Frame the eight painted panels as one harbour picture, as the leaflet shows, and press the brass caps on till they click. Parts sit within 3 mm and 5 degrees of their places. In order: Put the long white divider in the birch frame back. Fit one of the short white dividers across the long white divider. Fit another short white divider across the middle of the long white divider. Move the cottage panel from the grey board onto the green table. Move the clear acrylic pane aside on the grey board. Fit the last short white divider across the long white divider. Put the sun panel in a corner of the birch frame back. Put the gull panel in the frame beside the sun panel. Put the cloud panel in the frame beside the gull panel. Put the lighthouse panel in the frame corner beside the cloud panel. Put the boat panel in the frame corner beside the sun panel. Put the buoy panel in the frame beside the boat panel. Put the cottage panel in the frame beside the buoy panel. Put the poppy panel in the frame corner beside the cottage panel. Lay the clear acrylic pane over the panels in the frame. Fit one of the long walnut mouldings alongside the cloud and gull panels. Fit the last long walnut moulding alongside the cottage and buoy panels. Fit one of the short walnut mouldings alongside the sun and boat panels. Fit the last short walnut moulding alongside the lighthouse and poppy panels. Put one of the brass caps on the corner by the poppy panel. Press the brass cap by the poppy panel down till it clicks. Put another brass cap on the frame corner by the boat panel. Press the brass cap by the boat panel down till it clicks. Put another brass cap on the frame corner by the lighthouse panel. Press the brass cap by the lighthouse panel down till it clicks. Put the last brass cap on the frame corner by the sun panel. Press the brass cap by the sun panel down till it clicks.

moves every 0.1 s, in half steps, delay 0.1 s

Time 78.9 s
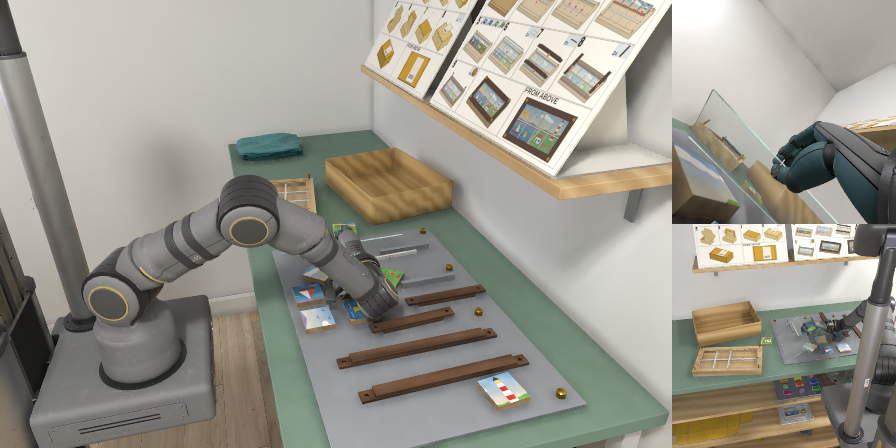C527 R498641495479550584486413548000t513535602i517546604m503548603e465584421

R500496498
R498488502502500500500t501507498i500493498m500498500
R499478504506500501500
R496462511511500502500t500508497i499493497
R495450517513500504500t500509497i499492497m501498500
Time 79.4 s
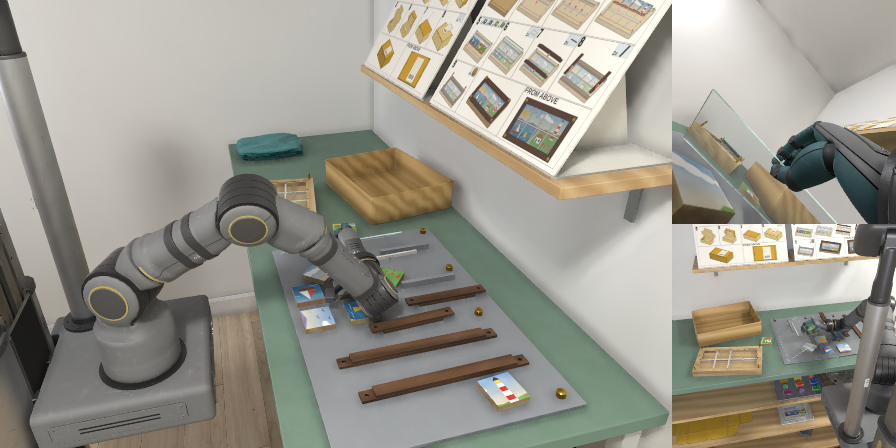C527 R498639495479549585487413547000t514536603i518546605m503547604e465584421

R492438522513498504500m501498499
R492432524513498504500t501509497
R493424517511500502500i499491497m500497499
R496418511i499491496
